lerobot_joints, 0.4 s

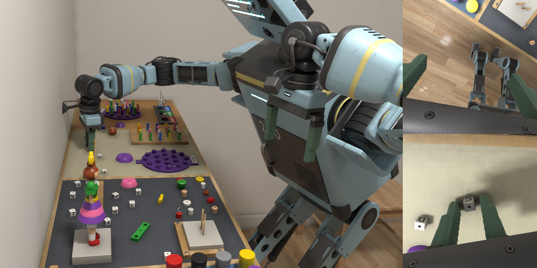R joints 100 66 -75 85 82 -86 20, 526 -481 19, 0 0 -100, -4 -100 0, 28. L joints 156 60 -88 132 126 -102 76, 321 244 280, 0 0 -100, 0 -100 0, 110. Torso joints 366. Base. Camera 876 809 576, -49 -80 -35, -86 50 8
{"right_j1.pos": 100.4, "right_j2.pos": 66.3, "right_j3.pos": -74.8, "right_j4.pos": 84.8, "right_j5.pos": 82.4, "right_j6.pos": -86.4, "right_j7.pos": 19.9, "right_grip.pos": 25, "left_j1.pos": 155.9, "left_j2.pos": 60.5, "left_j3.pos": -88.0, "left_j4.pos": 132.2, "left_j5.pos": 126.0, "left_j6.pos": -101.7, "left_j7.pos": 76.0, "left_grip.pos": 100, "t1.pos": 365.6, "forward.pos": 0.0, "left.pos": 0.0, "turn_left.pos": 0.0}

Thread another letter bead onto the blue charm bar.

{"right_j1.pos": 100.0, "right_j2.pos": 66.2, "right_j3.pos": -74.9, "right_j4.pos": 84.7, "right_j5.pos": 82.2, "right_j6.pos": -85.9, "right_j7.pos": 19.9, "right_grip.pos": 25, "left_j1.pos": 155.9, "left_j2.pos": 60.5, "left_j3.pos": -88.0, "left_j4.pos": 132.2, "left_j5.pos": 126.0, "left_j6.pos": -101.7, "left_j7.pos": 76.0, "left_grip.pos": 100, "t1.pos": 365.6, "forward.pos": 0.0, "left.pos": 0.0, "turn_left.pos": 0.0}
